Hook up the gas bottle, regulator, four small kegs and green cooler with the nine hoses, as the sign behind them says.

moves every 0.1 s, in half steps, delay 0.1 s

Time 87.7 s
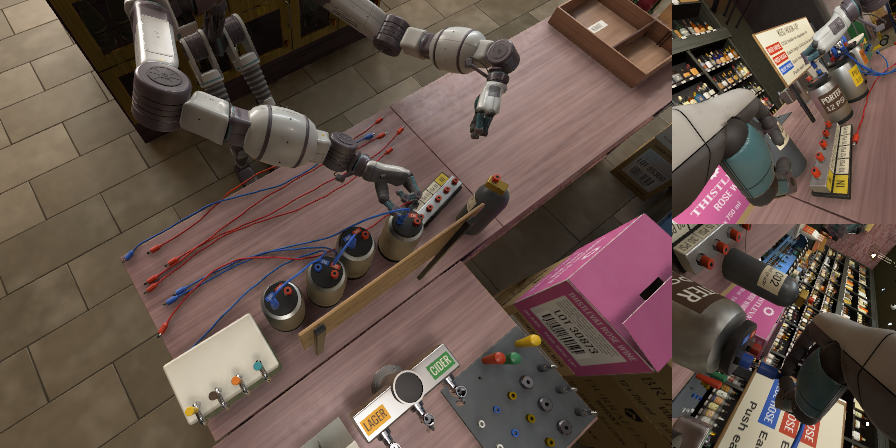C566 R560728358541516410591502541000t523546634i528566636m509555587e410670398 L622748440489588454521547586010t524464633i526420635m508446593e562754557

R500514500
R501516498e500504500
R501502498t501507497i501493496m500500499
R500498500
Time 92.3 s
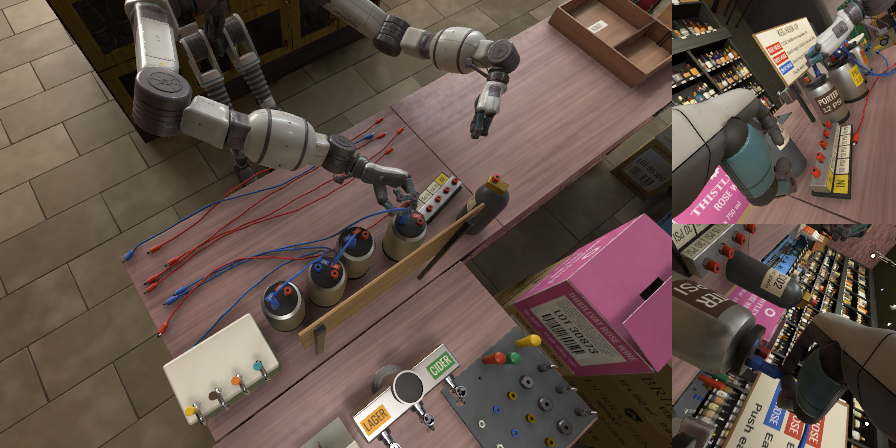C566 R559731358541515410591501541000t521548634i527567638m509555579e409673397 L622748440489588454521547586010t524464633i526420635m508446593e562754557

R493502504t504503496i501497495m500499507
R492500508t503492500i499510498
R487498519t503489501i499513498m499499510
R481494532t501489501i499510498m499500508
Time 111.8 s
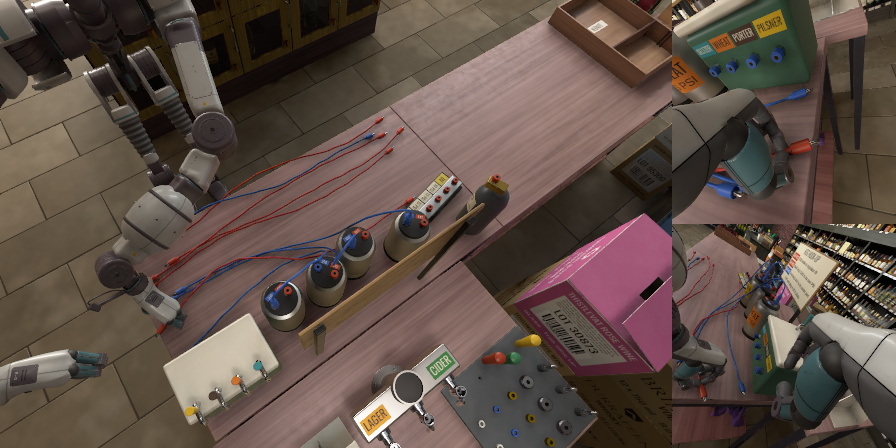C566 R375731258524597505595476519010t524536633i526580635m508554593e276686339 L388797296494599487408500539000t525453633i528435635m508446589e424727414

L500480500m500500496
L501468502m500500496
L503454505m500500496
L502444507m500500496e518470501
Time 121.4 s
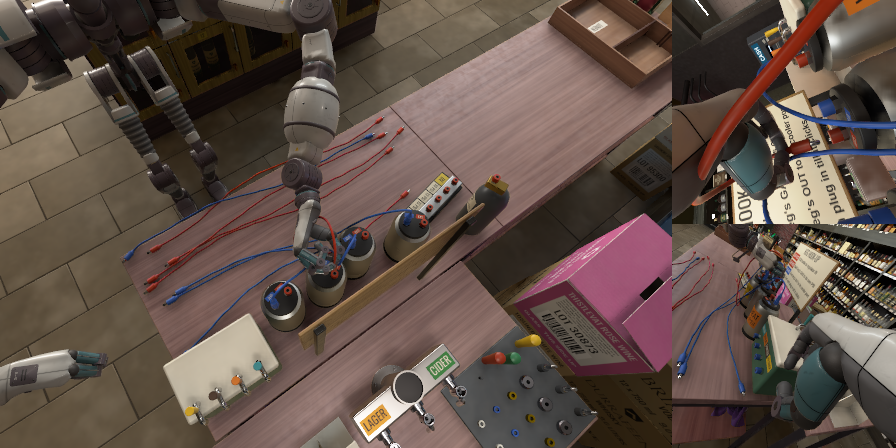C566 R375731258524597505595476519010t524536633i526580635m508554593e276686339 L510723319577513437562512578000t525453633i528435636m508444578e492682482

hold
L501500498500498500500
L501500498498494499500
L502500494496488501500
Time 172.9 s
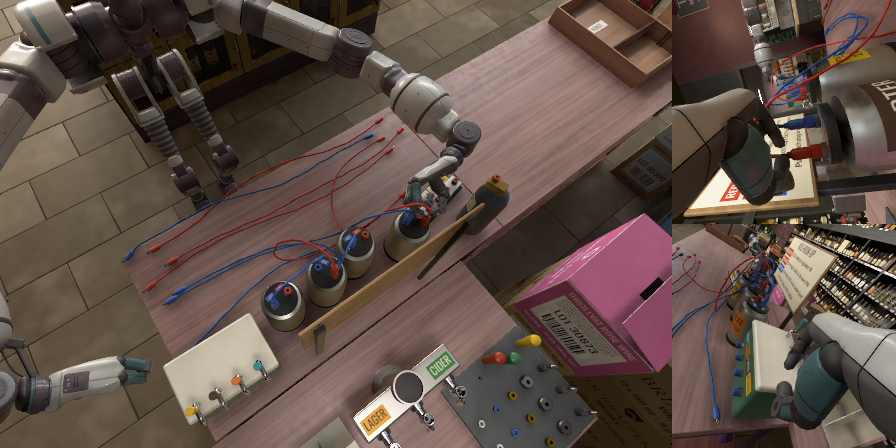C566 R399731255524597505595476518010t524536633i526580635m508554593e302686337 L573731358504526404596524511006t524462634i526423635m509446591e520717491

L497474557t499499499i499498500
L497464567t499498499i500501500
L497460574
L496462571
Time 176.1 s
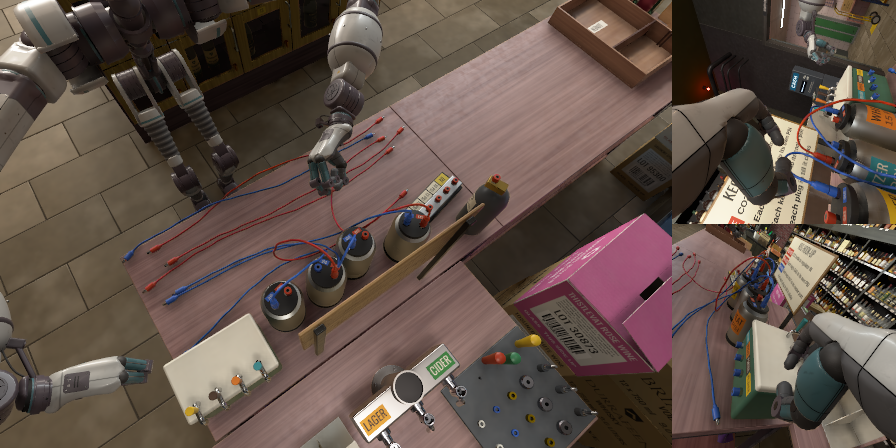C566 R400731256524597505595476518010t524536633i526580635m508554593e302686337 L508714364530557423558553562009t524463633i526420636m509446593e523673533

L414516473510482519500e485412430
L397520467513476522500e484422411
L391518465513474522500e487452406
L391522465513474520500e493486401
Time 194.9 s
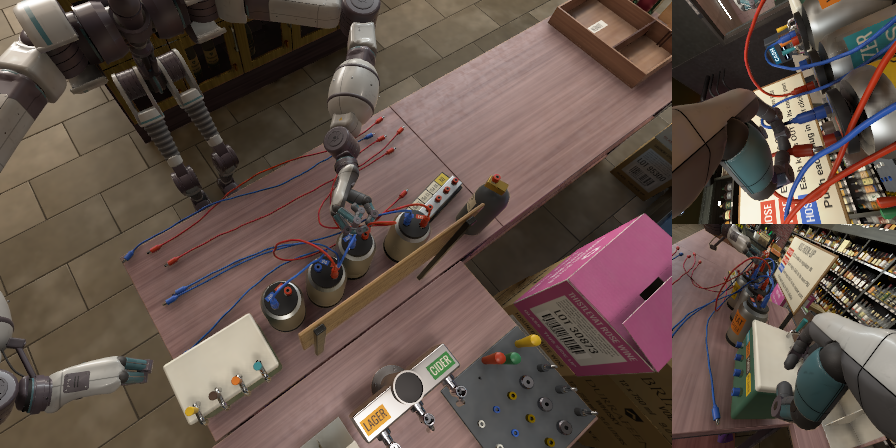C566 R400731256524597505595476518010t524536633i526580635m508554593e302687337 L532726346571512431566521572000t526453633i533437636m509444579e525700514

L501508498
L502510501
L501512502t500490495i497509493
L503516503t501488494i498511492
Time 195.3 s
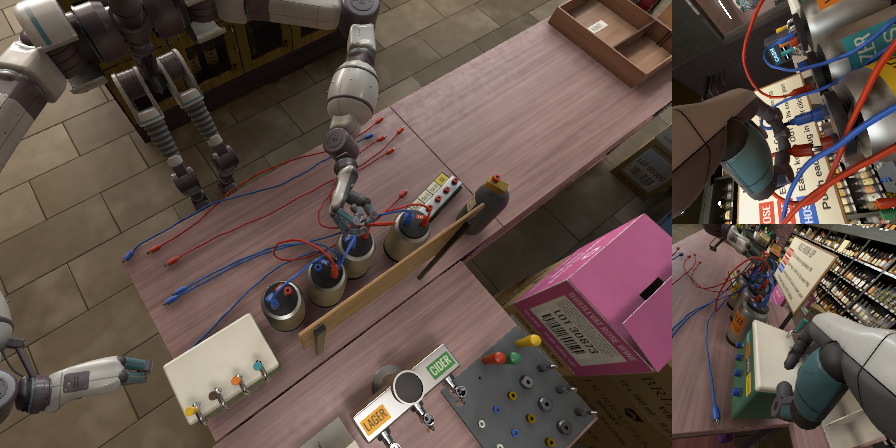C566 R399731256524597505595476518010t524536633i526580635m508554593e302687337 L532727346571512431566521572000t525453633i533436636m509444579e525701514

L505518503t502486493i500514491
L506516502t503484492i503516489
Lt504483491i504518488
Lt504481490i504519487
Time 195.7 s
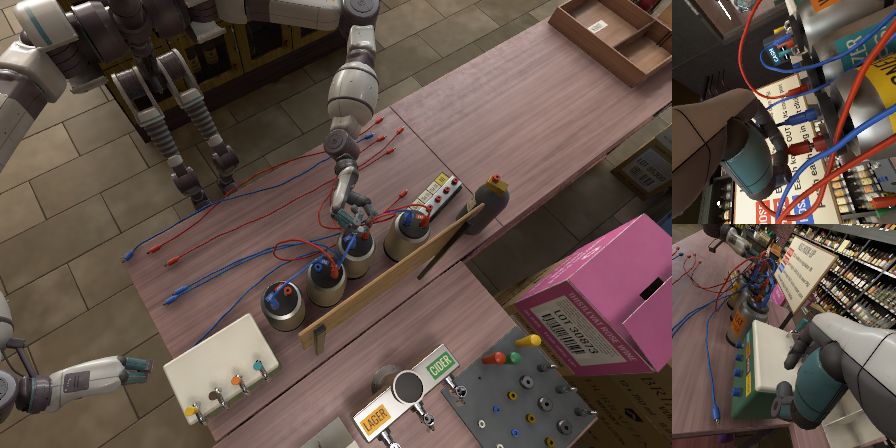C566 R400731256524597505595476518010t524536633i526580635m508554593e302687337 L532729346571512431566521572000t523452633i528436636m509444579e525703515

hold
L502506501
hold
hold
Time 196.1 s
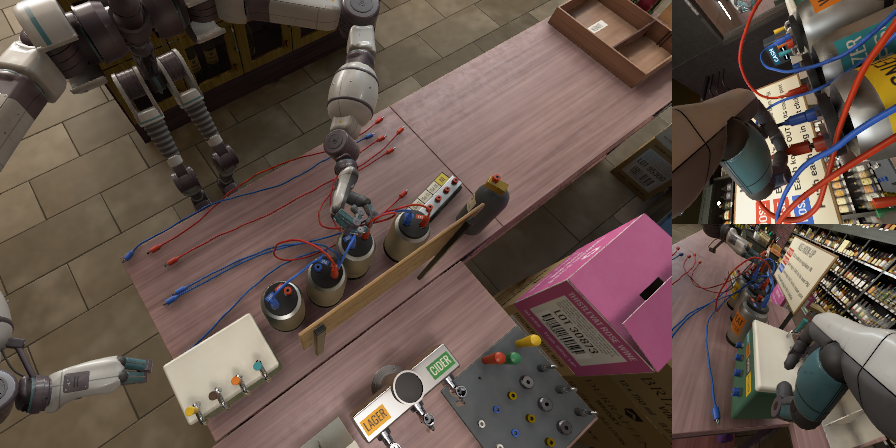C566 R399731256524597505595476518010t524536633i526580635m508554593e302687337 L532729346571512431566521572000t522452633i528436636m509444579e525703515

L501510498
L501516498
L501524498
L500532500
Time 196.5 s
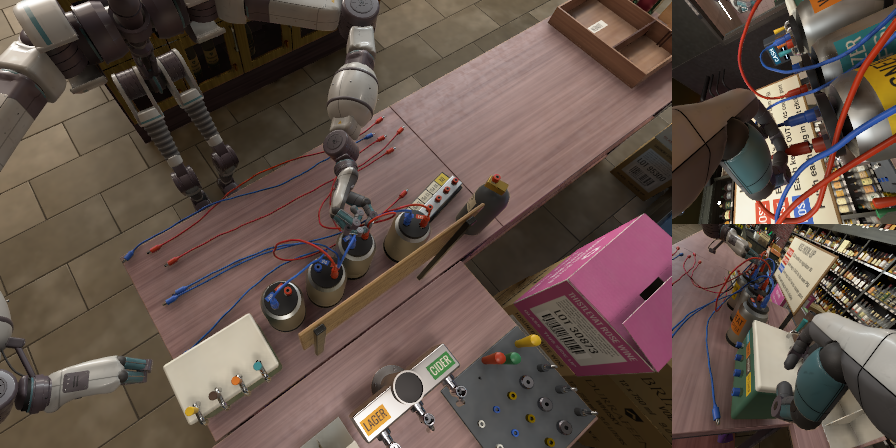C566 R399731256524597505595476518010t524536633i526580635m508554593e302687337 L532730346571512431566521572000t522452633i528436636m509444579e525703514

L502538501t505481489
L502542499
L503546497
L501546496e499512496
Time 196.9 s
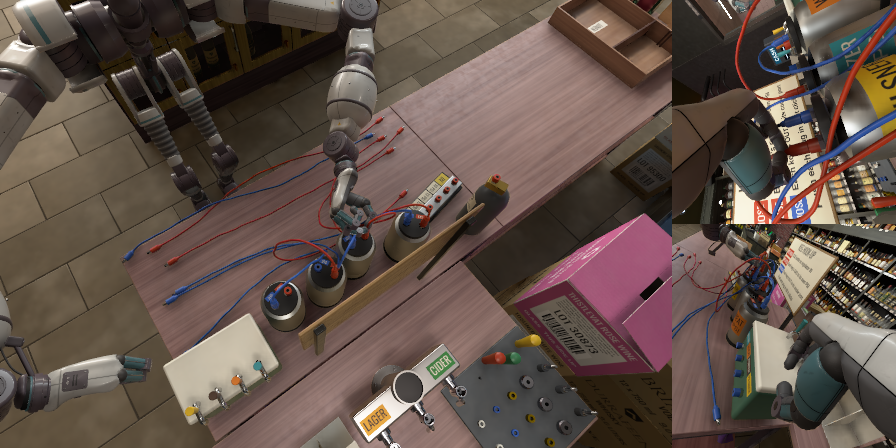C566 R399731256524597504595476518010t524536633i526580635m508554593e302687337 L532731347571511431566522572000t522452633i528435636m509444579e525706514

L501542496e500506500
L501534496
L501524496
L501514496
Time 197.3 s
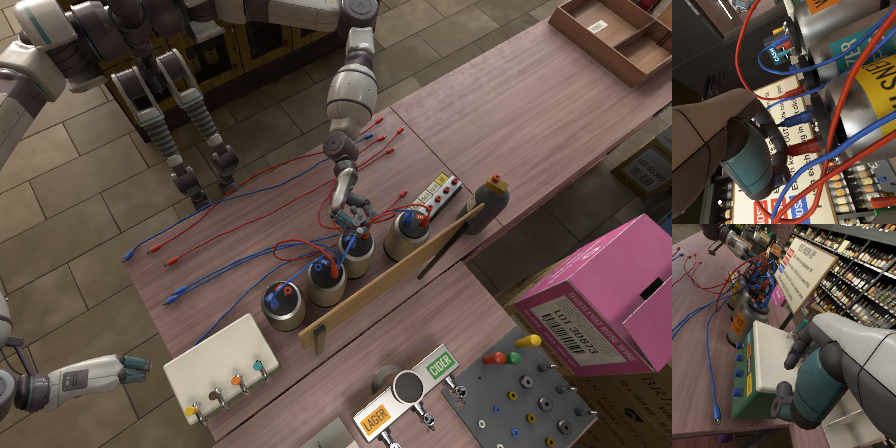C566 R399731256524597504595476518010t524536633i526580635m508554593e302687337 L532731347571512431566522572000t522452633i528435636m509444579e525705514

L501510496
hold
hold
L501510498
L498508499t504485492i503515489m500501502
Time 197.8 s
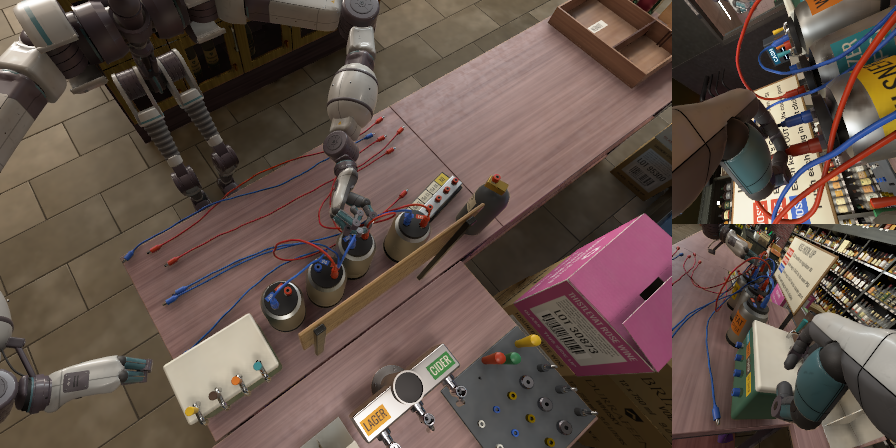C566 R399731256524597504595476518010t524536633i526580635m508554593e302687337 L532731347571512431566521572000t522452633i528435636m509444579e525704514

L496506501t503497497i501501495m500501507
L493504504t502509501i498488499m500501512
L484502514t502512500i498486499m500501511
L473498524t503512501i498487501
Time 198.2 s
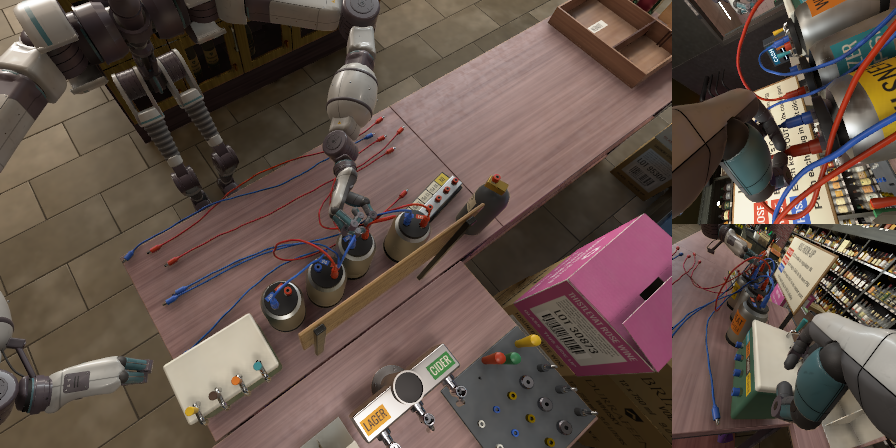C566 R400731256524597505595476518010t524536633i526580635m508554593e302687337 L531731347571512431566521572000t522456633i527428635m509446588e525704515

L461488537t502506500
L451476545t500501500i499499500e501472535
L447470552i500501500
L445470552
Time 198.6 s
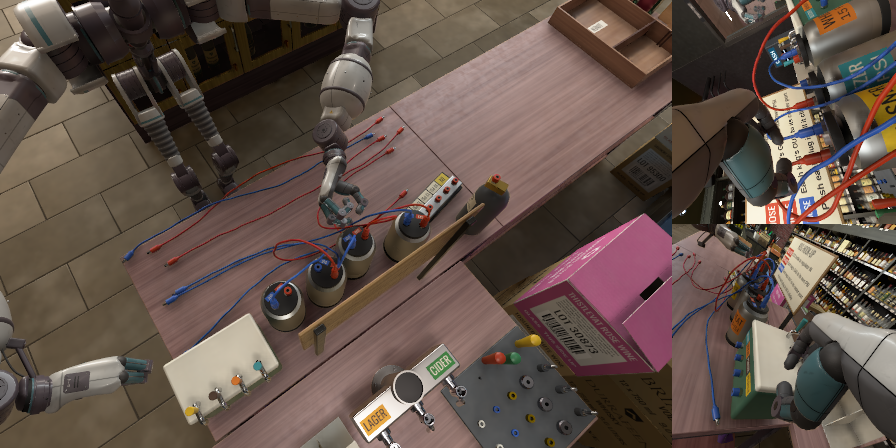C566 R400731256524597505595476518010t524536633i526580635m508554593e302687337 L521727357571512431566521572011t524464633i526420635m509446592e525699523

L453476546t500499500
L464480534
L481488518
hold
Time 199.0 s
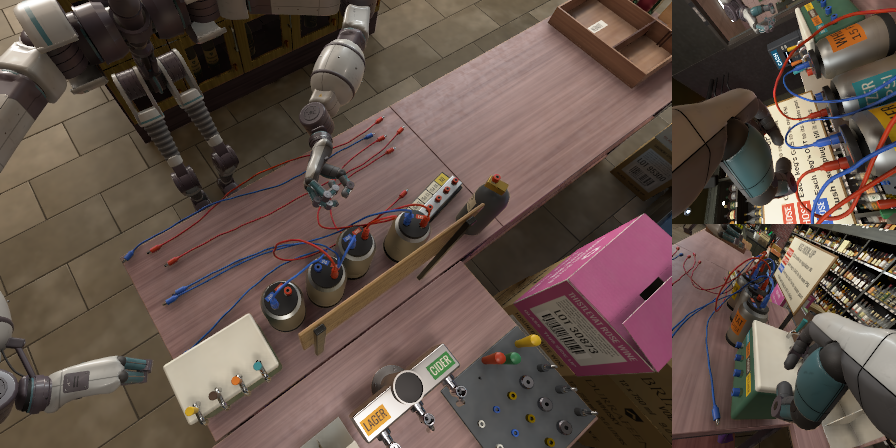C566 R400731256524597505595476518010t524536633i526580635m508554593e302687337 L514723364571512431566521572010t524464633i526420635m509446592e525697529

hold
hold
hold
hold
L494496507
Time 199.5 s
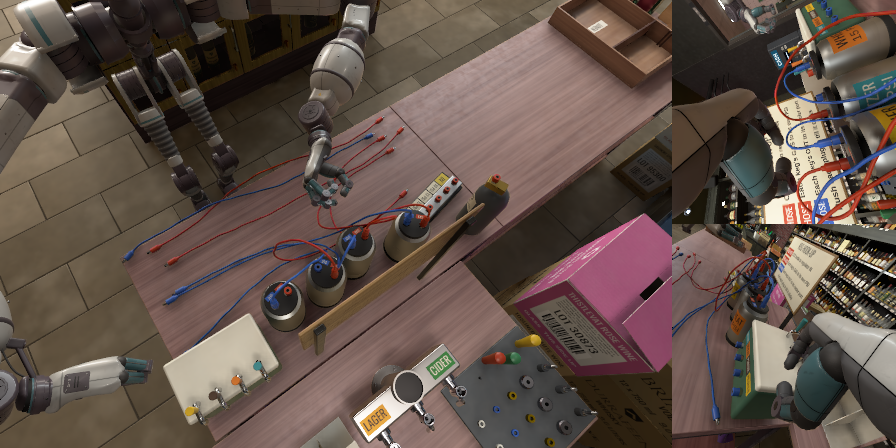C566 R400731256524597505595476518010t524536633i526580635m508554593e302687337 L514723364571512431566521572010t524464633i526420635m509446592e525697529

L488490515
L479482525501498502500e499480520
L471476534501498504500e497480526
L466472537501494511500e497476520
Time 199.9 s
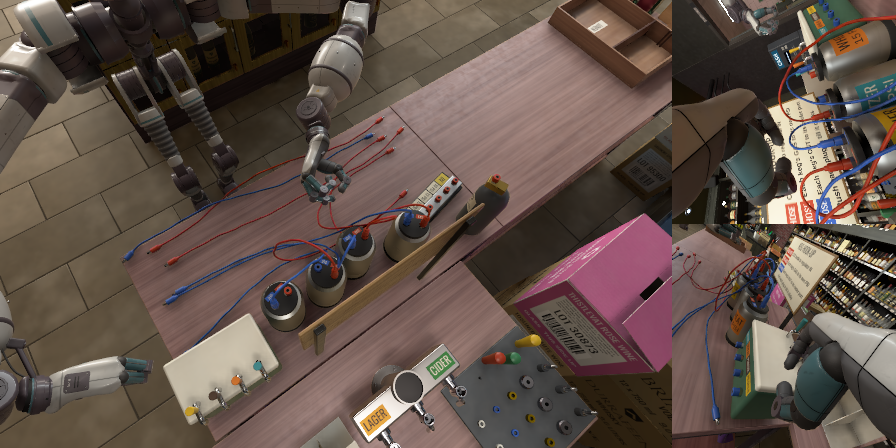C566 R400731256524597505595476518010t524536633i526580635m508554593e302687337 L511720368572513431566521572010t524464633i526420635m509446592e525694533

Re500496500 L465478532504490518500
L465486522505486522500
L470490513505482528500
L471498509508480531500
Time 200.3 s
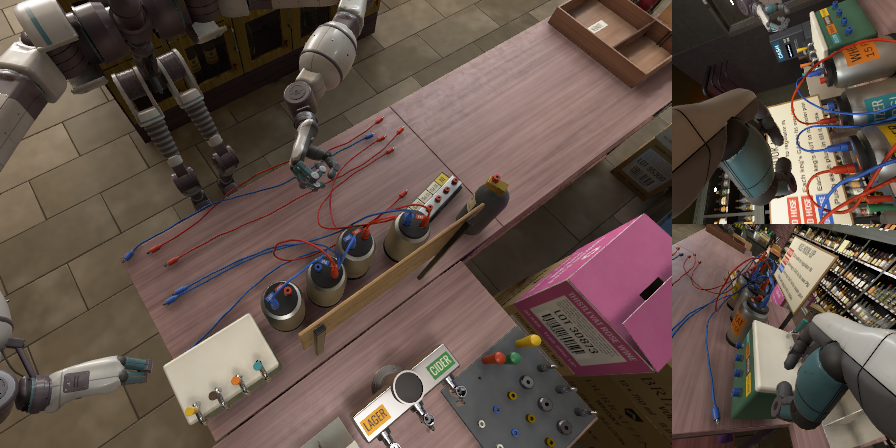C566 R400731256524597504595476518010t524536633i526580635m508554593e302686337 L504716374574522436559527576010t524464633i526420635m509446592e524690534

L471496507508480533500
L471494507506480533500
L473496507506480533500
L473496507508480531500
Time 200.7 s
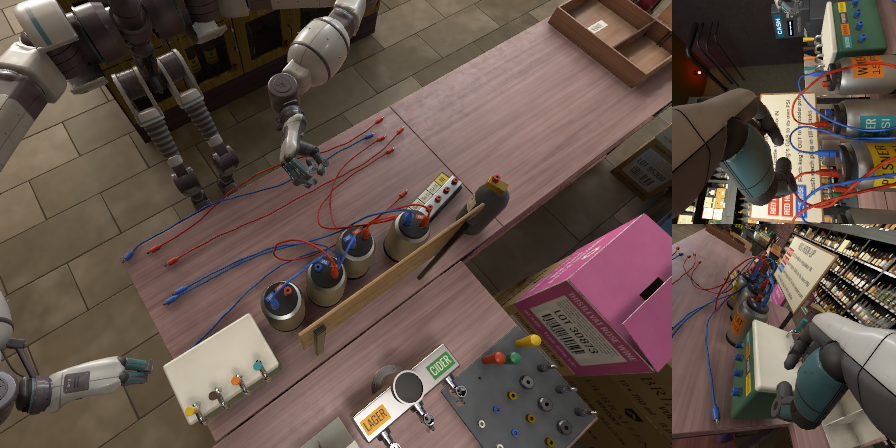C566 R400731256524597505595476518010t524536633i526580635m508554593e302687337 L498717377574542448540534585010t524463633i526420635m509446592e525687528

L473494507508480531500
L473496507508480533500
L474496506506480533500e500474467
L475496508506480531500
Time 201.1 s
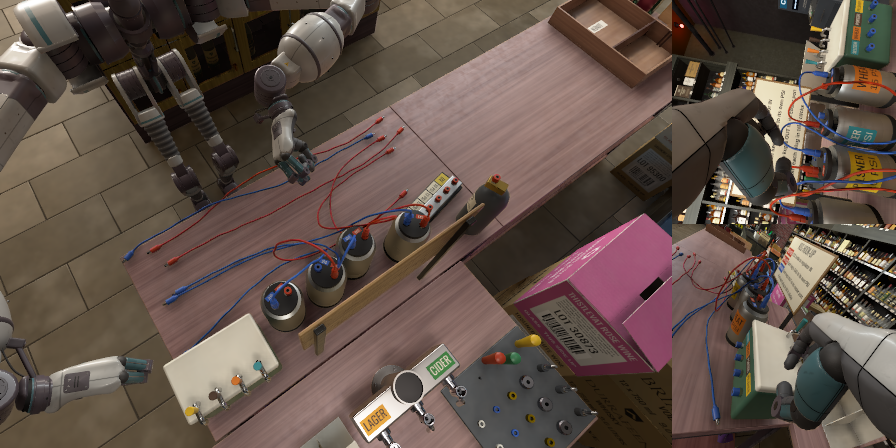C566 R400731256524597505595476518010t524536633i526580635m508554593e302687337 L493717379568562461519536591010t524463633i526420635m509446592e525683521

L475494508506480531500
L475498508508480533500
L476498506508480533500
L478498507508480533500
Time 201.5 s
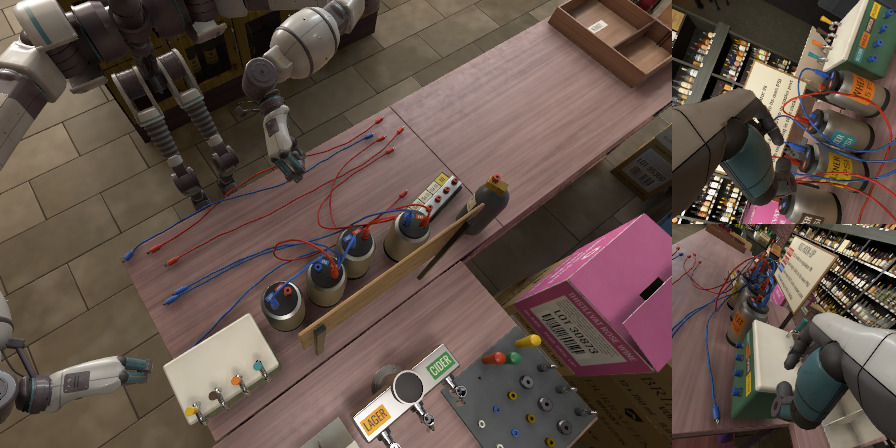C566 R400731256524597505595476518010t524536633i526580635m508554593e302686337 L487717381557578474498533594010t524463633i526420635m509446592e525679514

L478498507508482533500
L478496507506482531500
L477496508506480531500e496482482
L479498509508480533500
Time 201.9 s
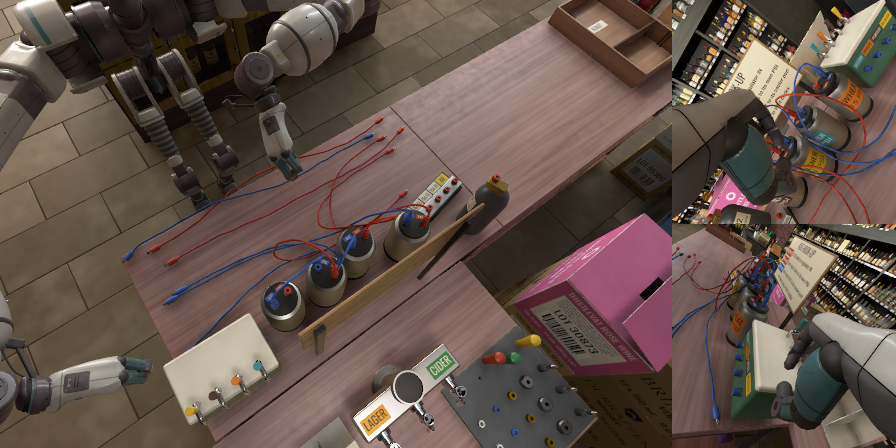C566 R400731256524597505595476518010t524536633i526580635m508554593e302687337 L481717384538592486476524594010t524463633i526420635m509446592e524676509

L479498509508480533500
L479498509506480533500
L479502509506480531500
L481502508507482529500
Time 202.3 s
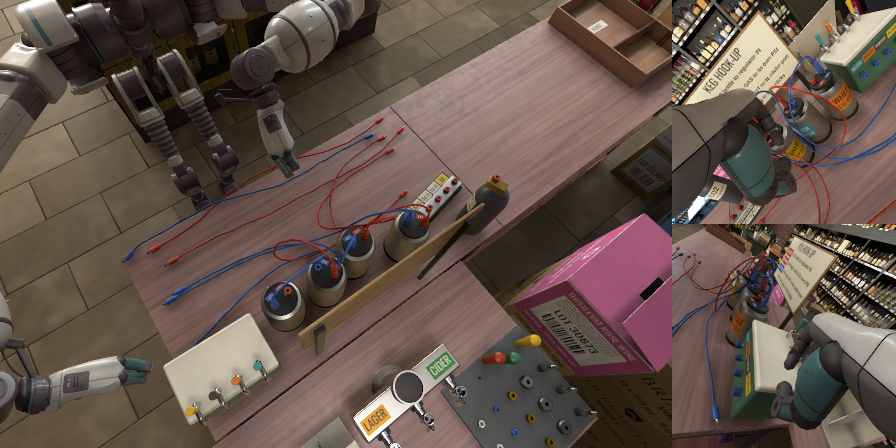C566 R400731256524597505595476518010t524536633i526580635m508554593e302687337 L476717386519598494460513591010t524463633i526420635m509446592e524675507

L484500506506486524500
L489500503504490518500
L493500502503494511500
hold
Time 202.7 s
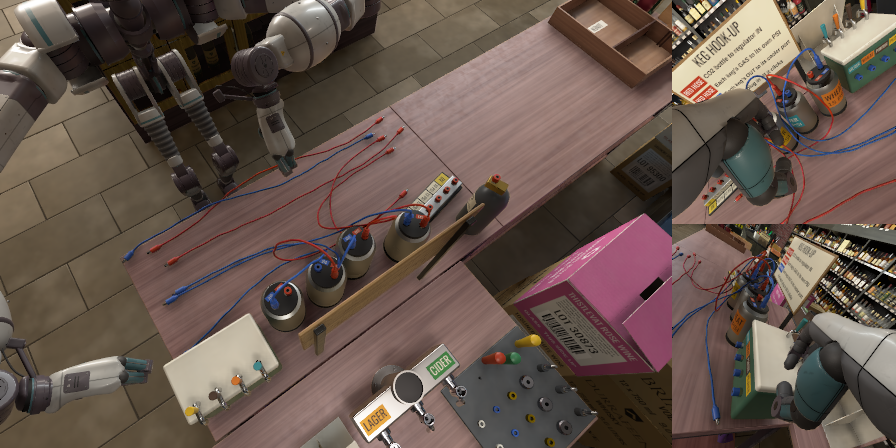C566 R400731256524597505595476518010t524536633i526580635m508554593e302687337 L472717388502600499449502586010t524463633i526420635m509446592e524676506

hold
hold
B500499500
B500496500
L498500499 B499491500
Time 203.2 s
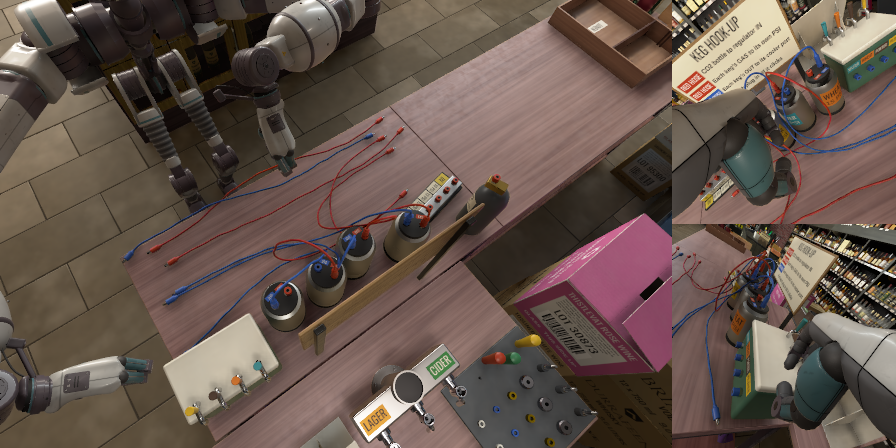C566 R400731256524597505595476518010t524536633i526580635m508554593e301687336 L471717388500600500448500585010t524463633i526420635m509446592e523676506

B499486500
B499481501
B499476501
B498472501
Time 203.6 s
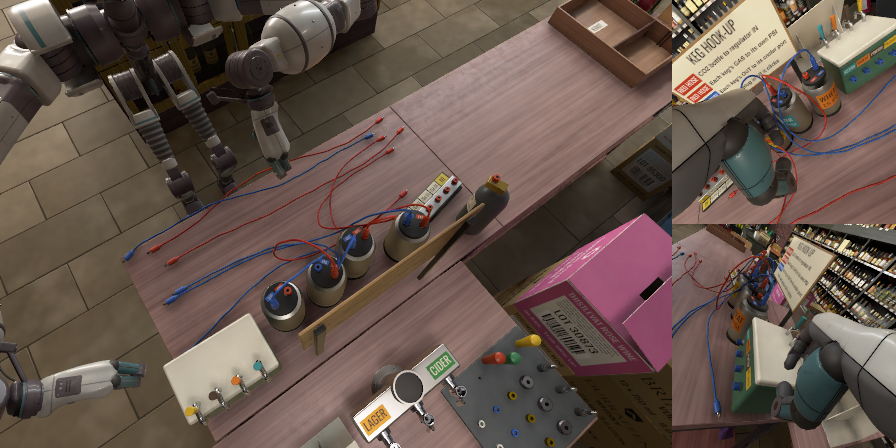C566 R395731253524597504595476518010t524536633i526580635m508554593e297687334 L467717385500600500448500585010t524463633i526420635m509446592e519676503

B498469501
B497467501
B497465501
B497463501
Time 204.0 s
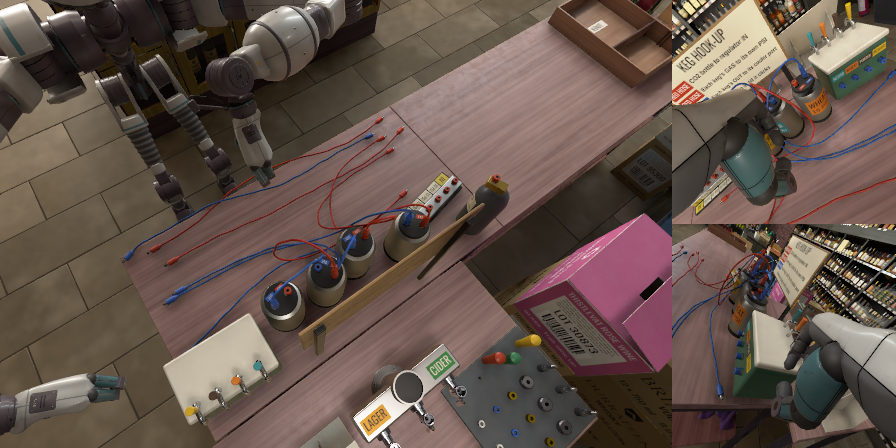C566 R384731245524597505595476519010t524536633i526580635m508554593e284687325 L455717378500600500448500585010t524463633i526420635m509446592e505676495

B498461501
B498461501
B497461501
B497462500
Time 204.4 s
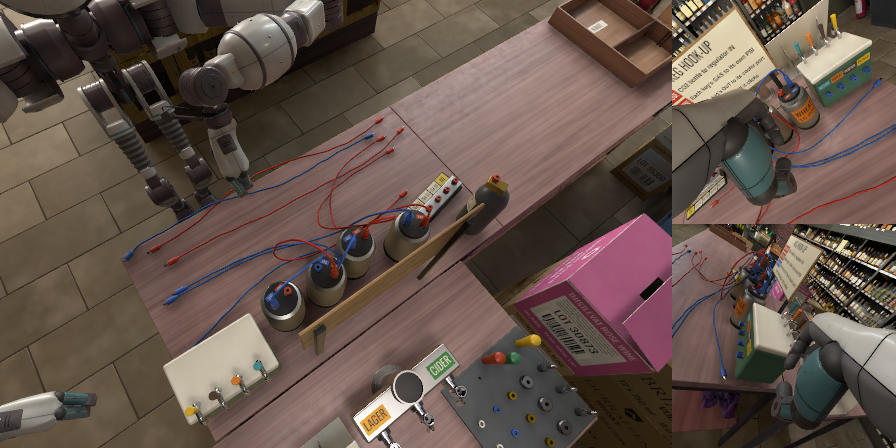C566 R373731238524597505595476519010t524536633i526580635m508554593e274687318 L443717370500600500448500585010t524463633i526420635m509446592e495676489

B497464500
B498466501
B498469501
B498472501
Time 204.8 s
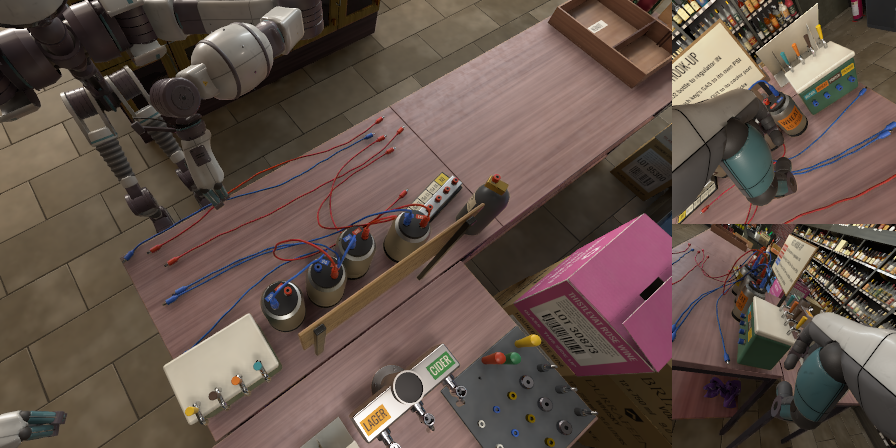C566 R360731230524597505595476519010t524536633i526580635m508554593e261687310 L430717363500600500447500585010t524463633i526420635m509446592e482676481

B498476501
B499479501
B499484500
B499489500
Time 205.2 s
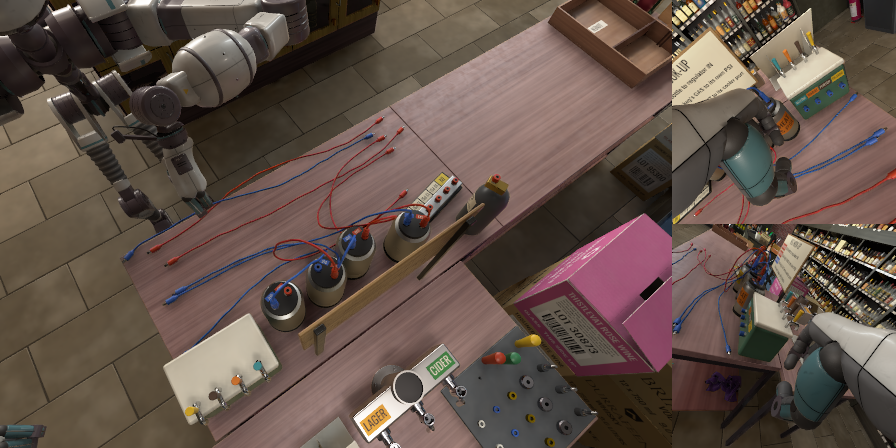C566 R351731224524597505595476519010t524536633i526580635m508554593e253687304 L421717357500600500447500585010t524463633i526420635m509446592e473676476

B500494500
hold
hold
hold
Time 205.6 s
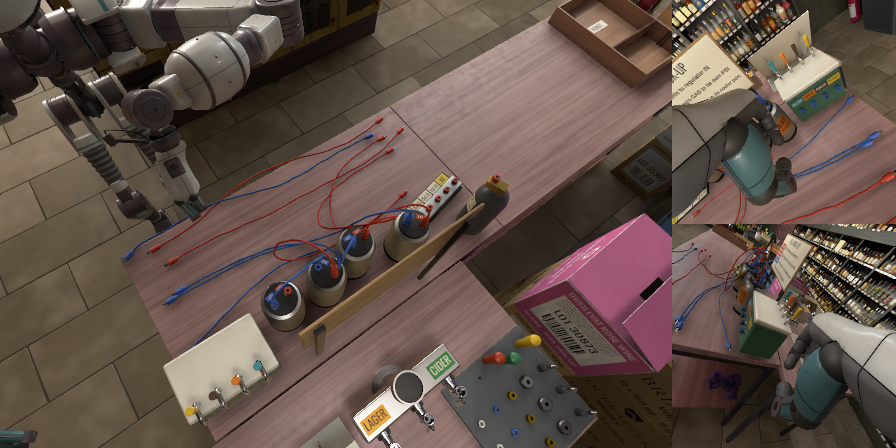C566 R349731222524597505595476519010t524536633i526580635m508554593e250687302 L419717355500600500447500585010t524463633i526420635m509446592e470676474

hold
hold
hold
Rt512506502i499508504m500501503
